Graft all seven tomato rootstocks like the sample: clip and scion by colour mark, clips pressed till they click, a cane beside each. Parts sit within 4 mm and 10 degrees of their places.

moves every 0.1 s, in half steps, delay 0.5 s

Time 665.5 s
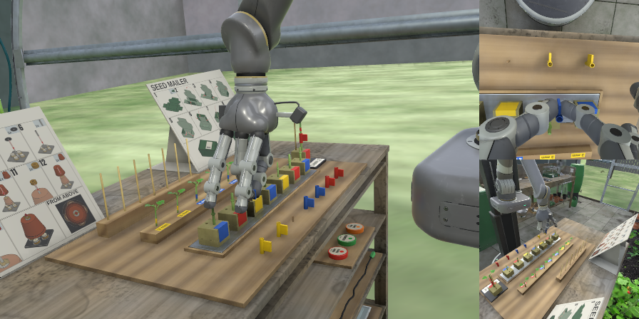C515 R497566445493599491452489413000t500488675i530597676m500509678r470597676e561427417

hold
hold
hold
R502502501
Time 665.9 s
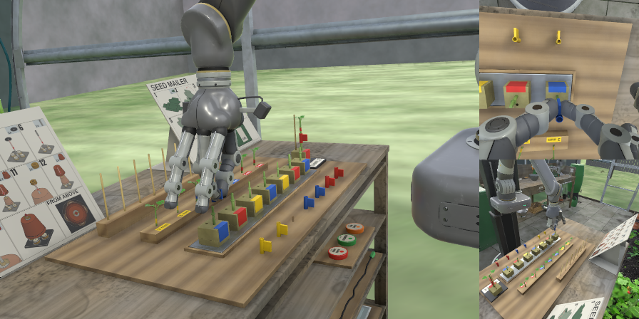C515 R486564439495599490452489413000t500488675i530597676m500509678r470597676e556429416

R502504501500502500500
R502504501
R500506500
R500508500
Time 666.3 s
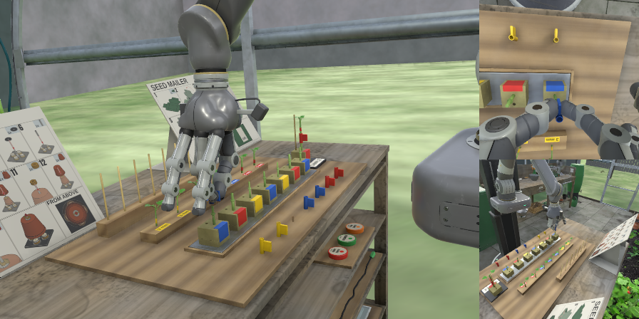C515 R485564438494599490452489413000t500488675i530597676m500509678r470597676e556429416

R500508500
hold
hold
hold
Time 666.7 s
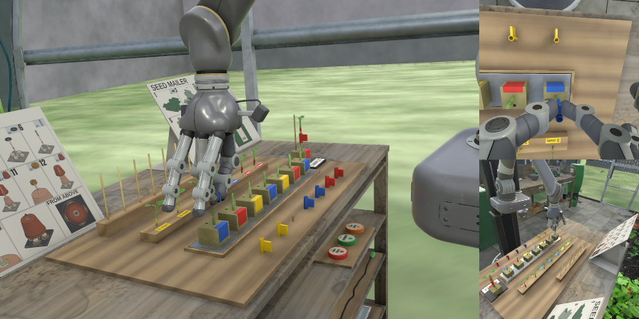C515 R486565439494599490451489413000t500488675i530597676m500509678r470597676e555429416

R500508500
R500516500
R500518500
R500516500
R502514501
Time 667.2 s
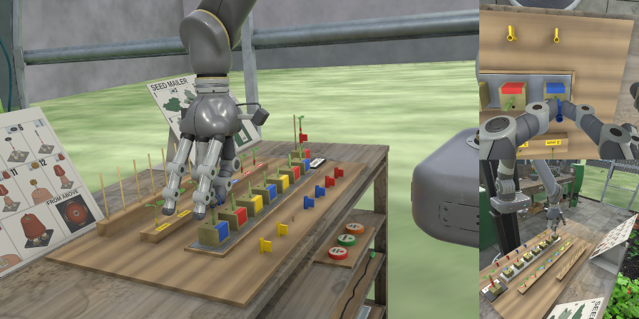C515 R485566439494599490451489413000t500488675i530597676m500509678r470597676e555429417

R499514502
R499514502
hold
hold
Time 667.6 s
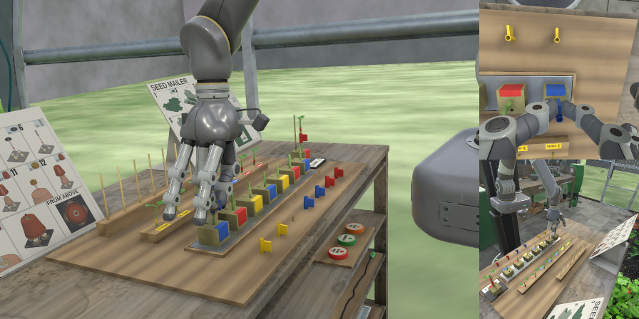C515 R486569438494599490451489413000t500488675i530597676m500509678r470597676e553430418

R500502500
R500494500
R500494500
hold
hold
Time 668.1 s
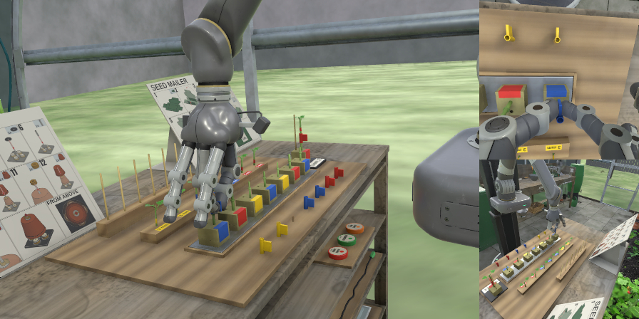C515 R486570439494599490451489413000t500489675i530597676m500510677r470597676e553431418

Rt500506497m500489495
Rt500501500m500499500
Rt500499500m500501500
Rt500498500m500503500
Rt500496499m500503499
R500498500t500494499i500508496m500505499r500508496
Rt500495500i500516491m500504500r500516491
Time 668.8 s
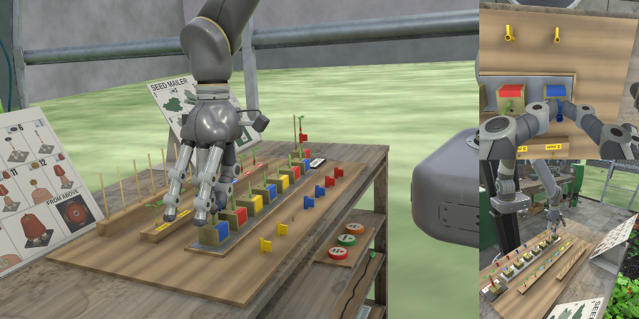C515 R486569439494599490451489413000t500487676i530597676m500511678r470597676e554430418

Ri500520487r500520487
Ri500517488r500517488
Ri500512490r500512490
R500490500i500508493m500501500r500508493
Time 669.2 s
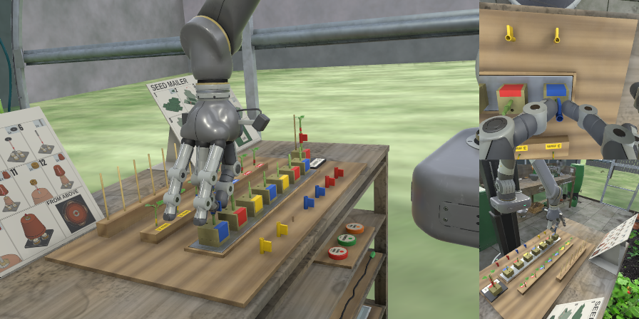C515 R486569439494599490451489413007t500484675i530598675m500514677r470598675e554430418

R500472500
R514472493i500505496r500505496
R540494479499500502500
R558518471501498503500
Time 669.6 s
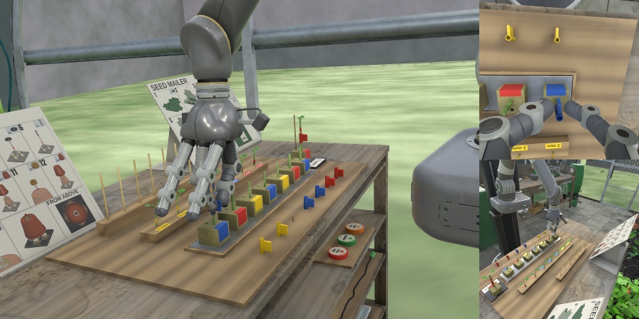C515 R486569439494599490451489413012t500481675i530621661m500517678r470621661e554430418

R565534466502498504500
R561540466502500504500
R553540470501500503500
R543536478501498503500
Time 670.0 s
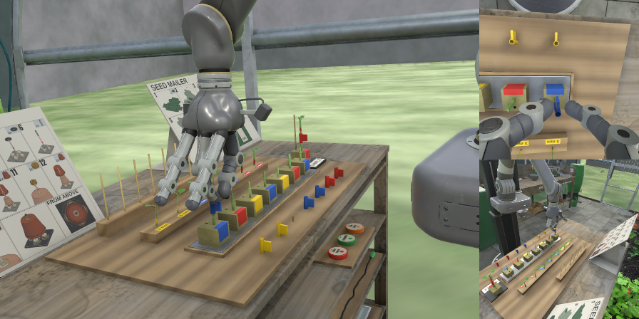C515 R491565436493599490452488413013t500481675i530624658m500517678r470624658e559427415

R528530487
R514520493
hold
hold
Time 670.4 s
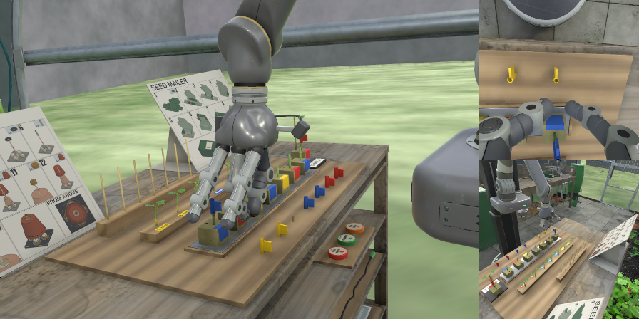C515 R502573429491599492452488413013t500481675i530625657m500517678r470625657e563425412

hold
hold
R500514500501500503500
R500526500
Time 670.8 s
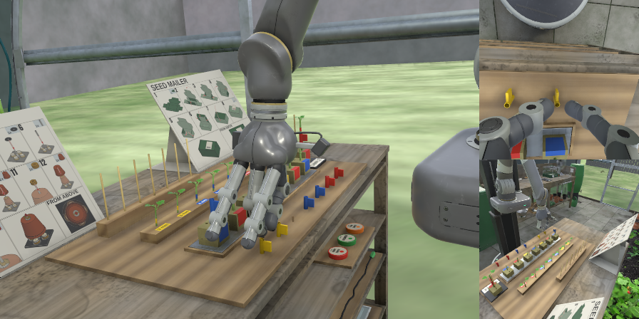C515 R506577427490599492453488412013t500481675i530625657m500517678r470625657e562425413

R501530498
R500528500
R500520500e481508504
R500510500
R500504500
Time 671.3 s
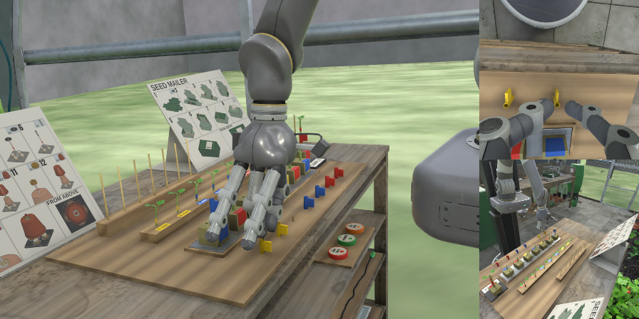C515 R506580427489599492453488412013t500481675i530625657m500517678r470625657e561427415

hold
hold
hold
Rt500503500m500496500
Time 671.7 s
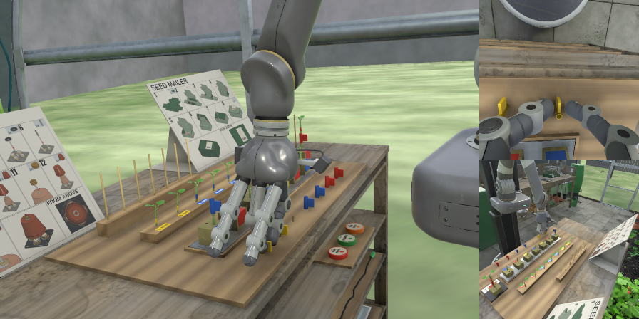C515 R506585427489599492453488412013t500481675i530625657m500517678r470625657e557429417

hold
Rt500504500m500496500
Rt500504500m500495500
hold
Rt500504500m500495500
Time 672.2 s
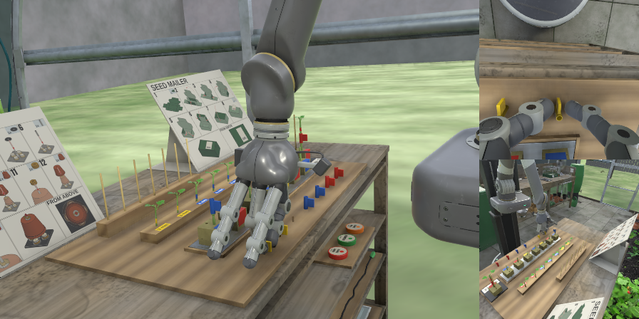C515 R506585427489599492453488412013t500481675i530625657m500517678r470625657e556429417

Rt500501501m500499500
Rt500503499i500498501m500493497r500498501
Rt500508496i500495504m500485493r500495504
Rt500513493i500493506m500479489r500493506
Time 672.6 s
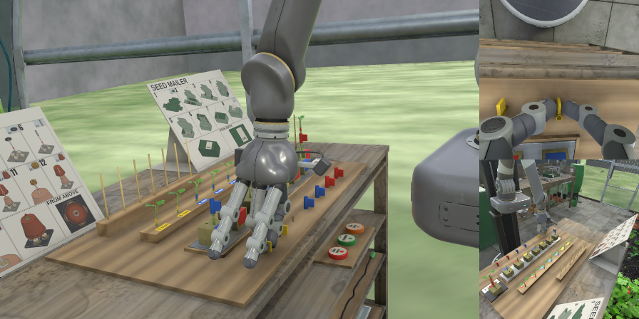C515 R506585427489599492453488412003t500486675i530625657m500512678r470625657e557429417

Rt500512494i500492506m500480490r500492506
Rt500513494i500492506m500480490r500492506
Rt500512495i500492506r500492506
Ri500492505r500492505
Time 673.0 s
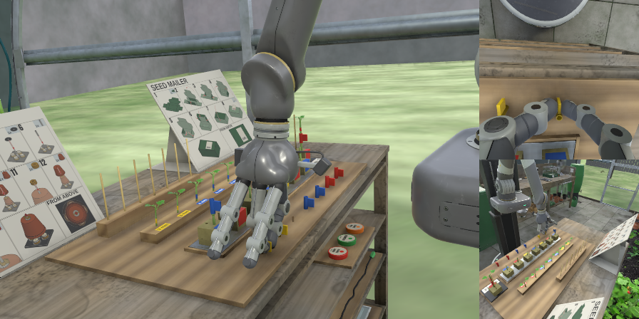C515 R506585427489599492453488412000t500486676i530623658m500510678r470623658e557429417

R500498500i500492505r500492505
R500486500i500492505r500492505
R501472503i500492505r500492505
R500456519i500492505r500492505
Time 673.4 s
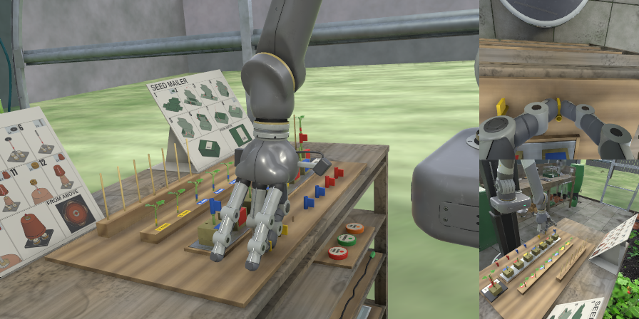C515 R506585427489599492453488412000t500488675i530614665m500509677r470614665e556429417

R496446538
R494448560499500497500
R493454577498500496500
R491460583498500496500
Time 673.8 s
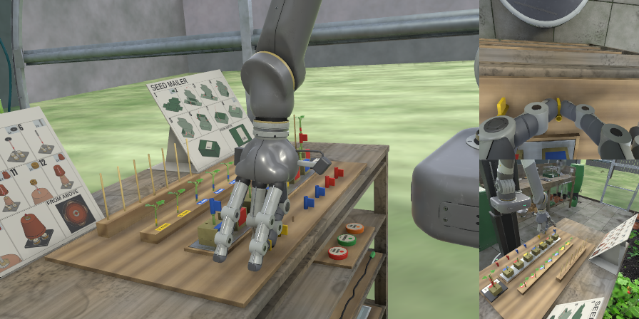C515 R506582427489599492453488412000t500488675i530603672m500509677r470603672e559427415

R491464585498502496500
R491466585498502496500
R491470585498500496500
R491480583
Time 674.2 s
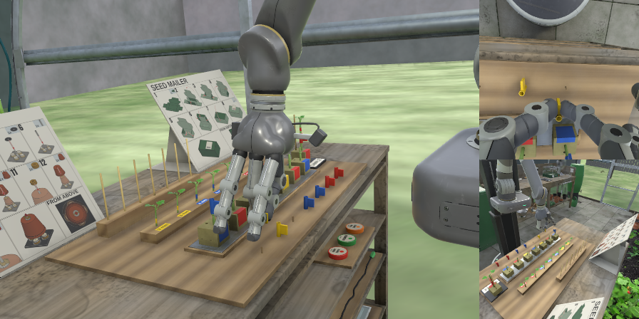C515 R505572437490599492453488412000t500488675i530598675m500509677r470598675e565425415

R492490574499500497500
R493506551
R497520527
R500516507
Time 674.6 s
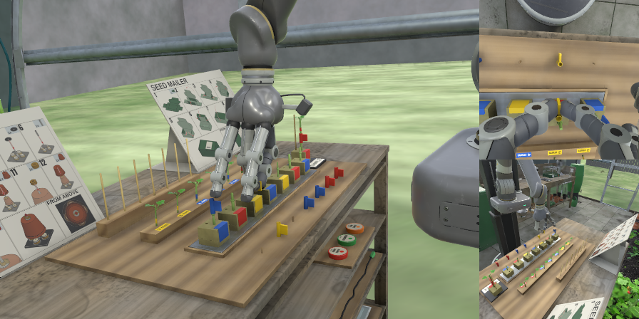C515 R504564456492599490453487413000t500488675i530598676m500509677r470598676e565427421

hold
hold
R500500500
hold
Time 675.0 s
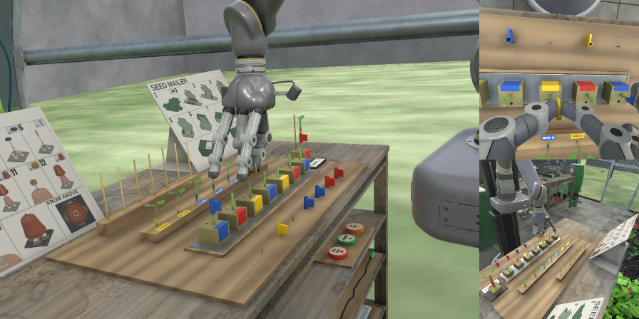C515 R503563470494599488453487413000t500488675i530598676m500509677r470598676e562430428

R500502500501502498500
R498504499502502497500
R498504499
R500506500
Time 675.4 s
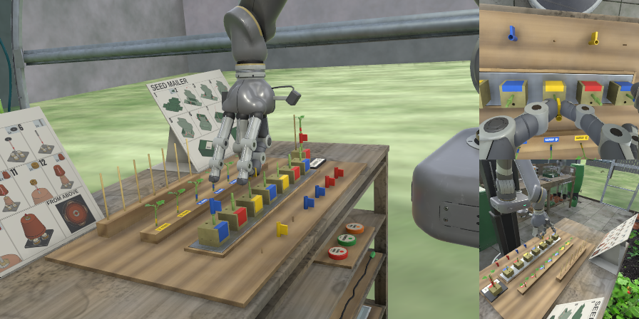C515 R503564470494599489453487413000t500488675i530598676m500509677r470598676e562431428

R502508501
R500508500
hold
hold
hold
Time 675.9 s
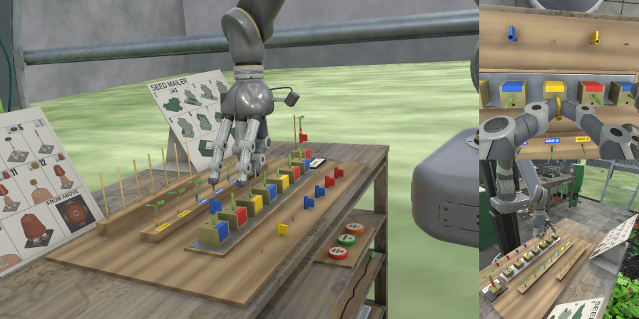C515 R502565470495599490452489413000t500488675i530598676m500509677r470598676e561431428

R500508500
R500516500
R500518500
R500516500
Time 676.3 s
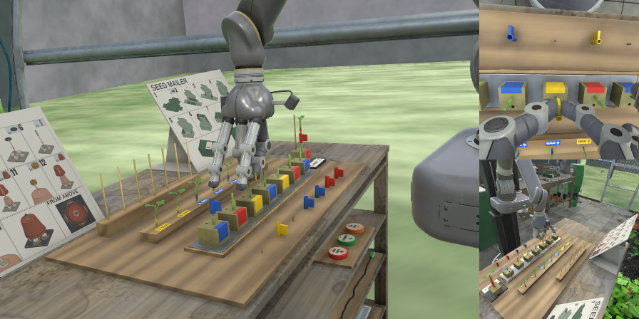C515 R502566470495599490452489413000t500488675i530598676m500509677r470598676e560431428

R500514500
R500516500
hold
hold
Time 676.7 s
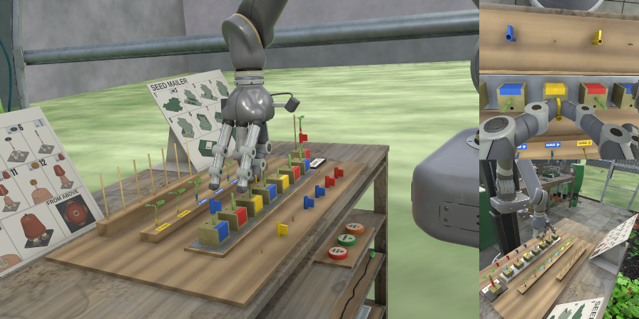C515 R502569470495599490452489413000t500488675i530598676m500509677r470598676e559432429

R500502500
R500494500
R500494500
hold
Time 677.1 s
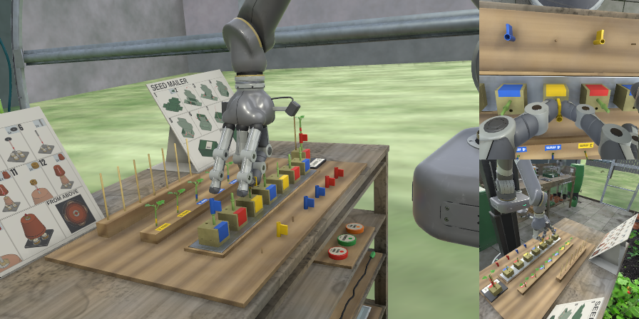C515 R502570470495599490452489413000t500488674i530598676m500509677r470598676e559433430

hold
Rt500506498m500489496
Rt500501500m500499500
R500496500t500499500m500501500
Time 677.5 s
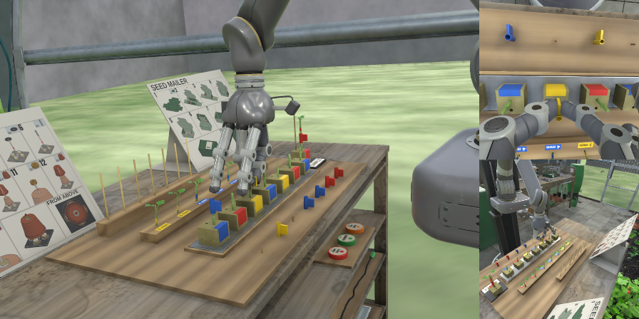C515 R502569470495599490452489413000t500487675i530598676m500509677r470598676e559432429

Rt500497499m500503499
Rt500496499m500503499
Rm500503499
Ri500506497m500504500r500506497
Rt500498501i500515491r500515491
Rt500498501i500519487m500503501r500519487
Ri500517488r500517488
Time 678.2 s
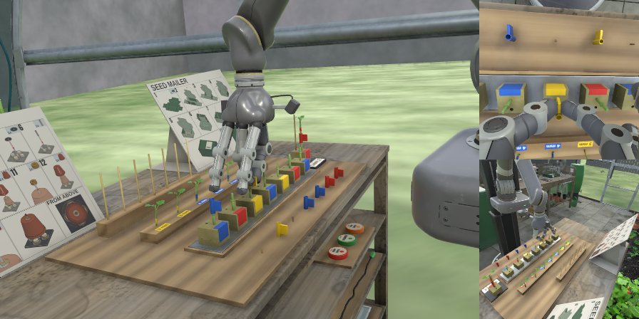C515 R502568470495599490452489413004t500485675i530598676m500512677r470598676e560432429

R500490500i500513490r500513490
R500470500i500508493r500508493
R519464503t500499500
R552474508501500503500i500503498m500501500r500503498
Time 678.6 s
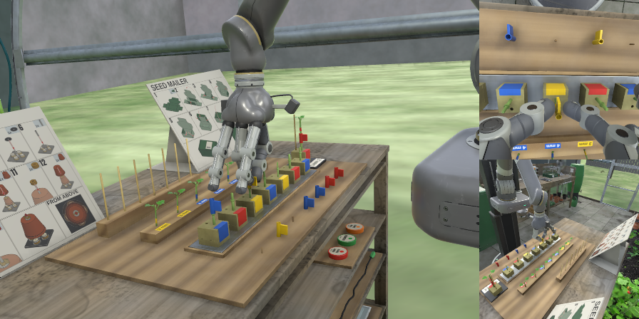C515 R502568470495599490452489413010t500482675i530607671m500516677r470607671e560432429

R578498513502500504500
R591524515501500506500
R589544513
R582552514501498503500
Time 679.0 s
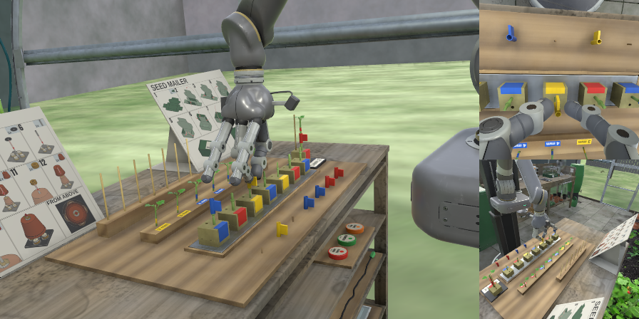C515 R503564470495599490452489413012t500481676i530622659m500517678r470622659e562430427

R564552511502498504500
R540544505
R518530502
R504514501
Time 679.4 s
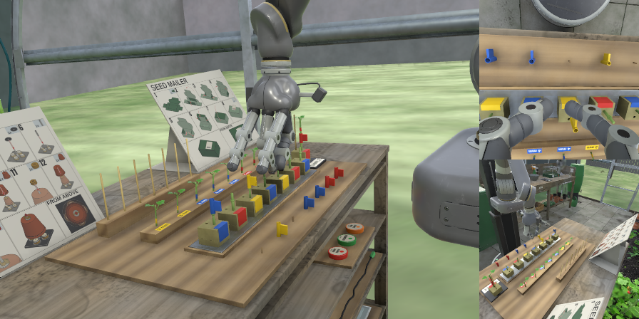C515 R522568473492599491452488413014t500480676i530625657m500518678r470625657e571427426

hold
hold
hold
R500512500
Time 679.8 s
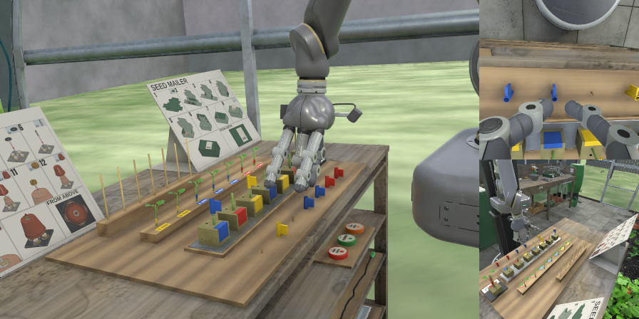C515 R532577474490599491453488413014t500480676i530624657m500518678r470624657e573429432

R502526501501500503500
R502530501
R500526500
R499520497
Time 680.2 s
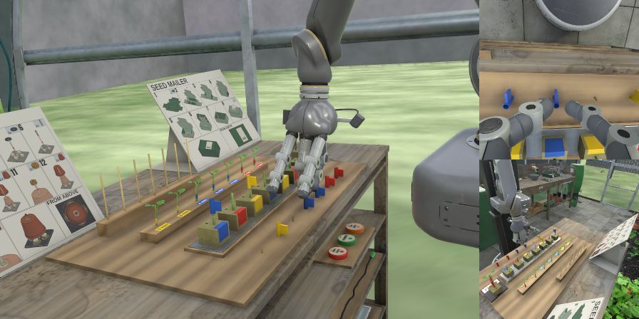C515 R532578474490599492453488412014t500480676i530624657m500518678r470624657e572429432

R500512500
hold
R500500500
hold
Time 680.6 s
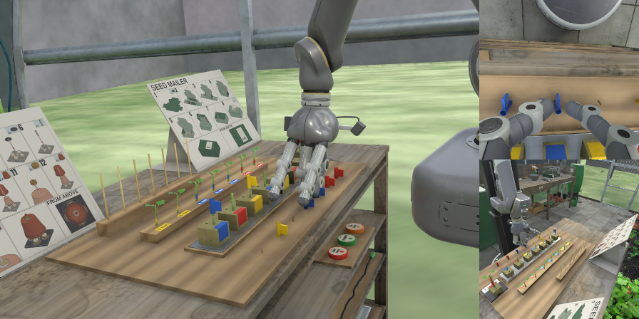C515 R533583475489599492453488413014t500480676i530624657m500518678r470624657e571432436

hold
Rt500504500m500496500
hold
Rt500504500m500495500
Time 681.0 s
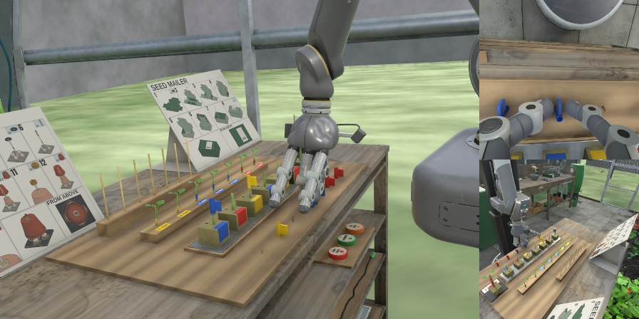C515 R532585475489599492453488412014t500480676i530624657m500518678r470624657e571433438

Rt500504500m500495500
Rt500504500m500495500
Rt500504500m500495500
Rt500499500m500499500
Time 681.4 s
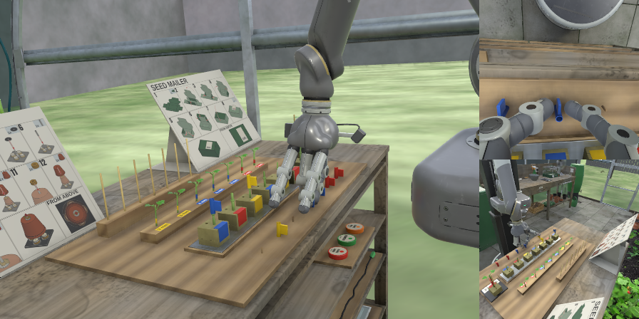C515 R532585474489599492453488412009t500483676i530624657m500515678r470624657e571433438

Rt500504498i500498502m500492496r500498502
Rt500510495i500493506m500484492r500493506
Rt500514493m500479489
R500498500t500513494i500492506m500481490r500492506
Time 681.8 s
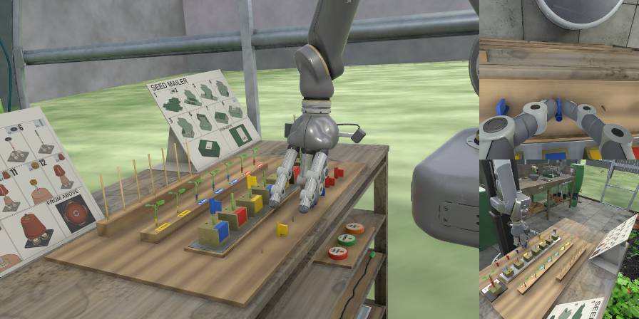C515 R532585474489599492453488412002t500486676i530624657m500511678r470624657e571433438

R500486500i500492506m500481491r500492506e496492485
R496472502i500492506r500492506e499486476
R482456510499500497500i500492505r500492505
R462444521i500492505r500492505
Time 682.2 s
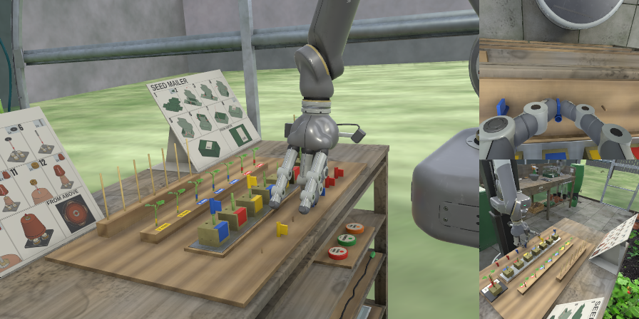C515 R532585474489599492453488412000t500487675i530619662m500509677r470619662e571433438

R445440529498500496500i500492505r500492505
R437442533496500495500i500492505r500492505
R437450533496500495500
R441458531498500496500
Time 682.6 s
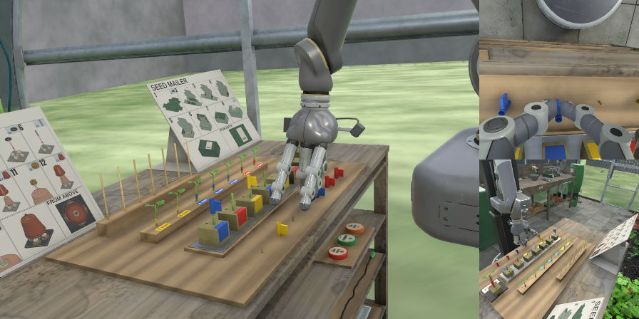C515 R530577476490599492453488412000t500487675i530609669m500509677r470609669e571430433

R457480522
R474500514
R488504507500500500500
R496502502
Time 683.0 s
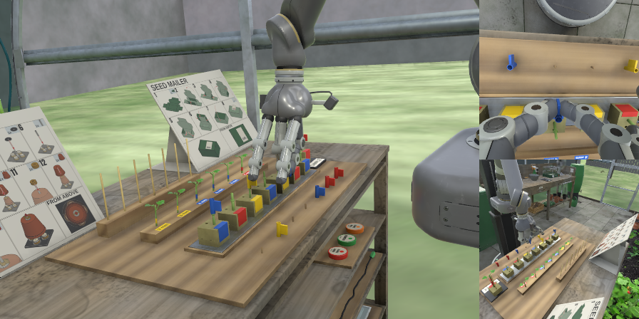C515 R516565483493599490453488413000t500487675i530601674m500509677r470601674e567431431

hold
hold
R501500498501502498500
R501502498502502497500
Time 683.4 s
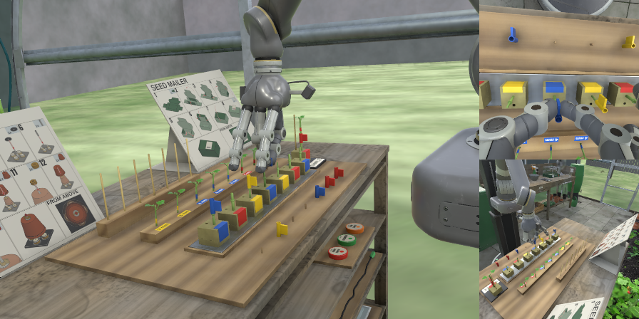C515 R511564486494599489453488413000t500487675i530600675m500509677r470600675e564433434

R498504499
R500506500
R502508501
R500508500
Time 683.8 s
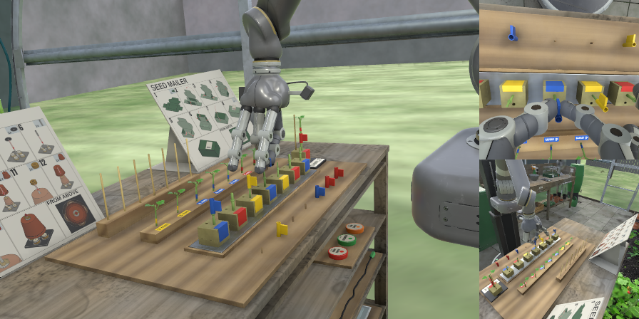C515 R512564486494599490452488413000t500487675i530600675m500509677r470600675e563433434

hold
hold
hold
R500508500
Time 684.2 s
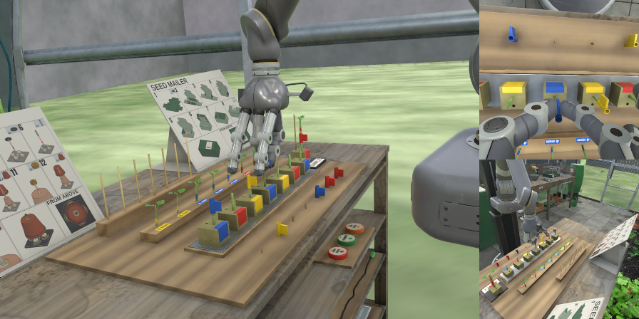C515 R512566486495599490452489413000t500487675i530600675m500509677r470600675e563433434

R500516500
R500518500
R501516498
R501512498
R500514500
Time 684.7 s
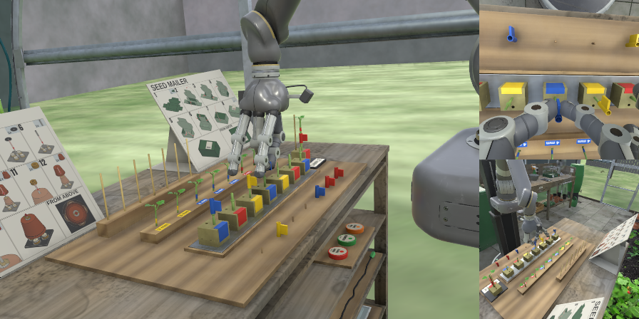C515 R511566486495599491452489413000t500487675i530600675m500509677r470600675e562434434

hold
hold
R500502500
R501492498
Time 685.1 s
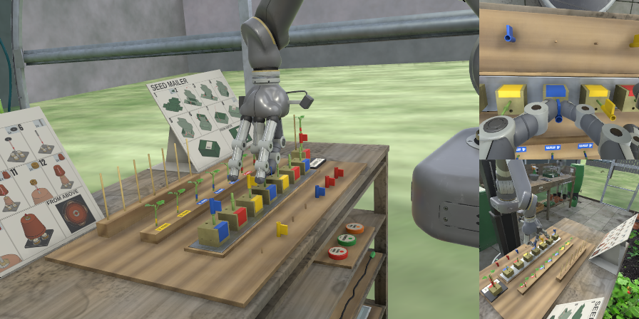C515 R511569486495599491452489413000t500488674i530600675m500509677r470600675e561435436

hold
R500494500
hold
hold
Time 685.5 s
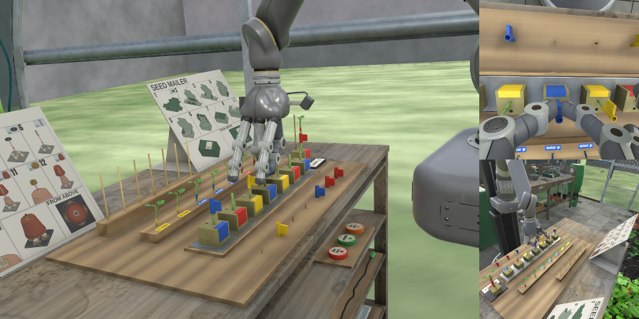C515 R511569486495599491452489413000t500488674i530600675m500509677r470600675e561435436

Rt500510496m500486493
Rt500503499m500495498
Rt500499500m500501500
Rt500498500m500502500
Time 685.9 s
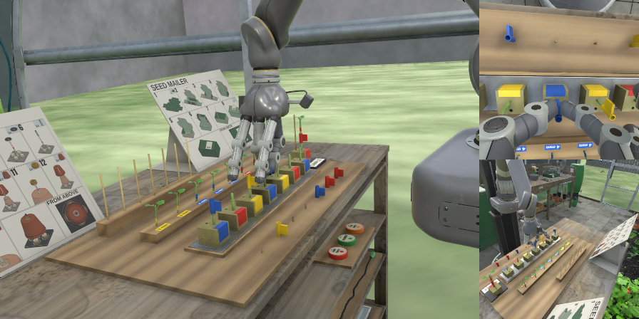C515 R511569486495599490452489413000t500487675i530600675m500509677r470600675e562434435

Rt500497500m500503500
Rt500496499m500504499
hold
Rt500498500i500511493m500504500r500511493
Rt500498501i500515491m500503501r500515491
Ri500515490r500515490
